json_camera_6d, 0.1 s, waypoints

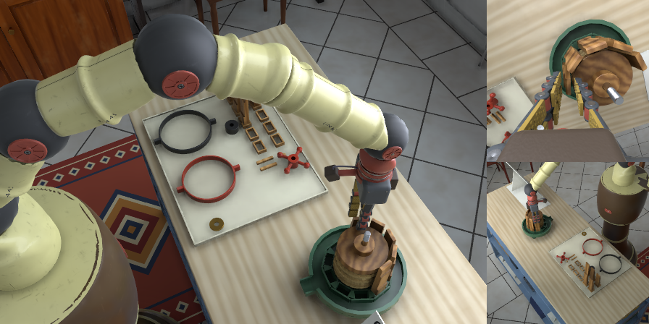R 255 120 1118, 4 60 80, 1 80 -60, 22. Base. Camera 1163, -5 -59 -81
{"arm": {"position": [0.255, 0.120, 1.118], "rotation": [0.999, -0.030, -0.022, 0.011, 0.802, -0.598], "gripper": 0.022}, "base": [0.000, 0.000, 0.000]}

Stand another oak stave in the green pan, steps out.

{"arm": {"position": [0.255, 0.114, 1.110], "rotation": [0.999, -0.038, -0.029, 0.013, 0.805, -0.594], "gripper": 0.022}, "base": [0.000, 0.000, 0.000]}
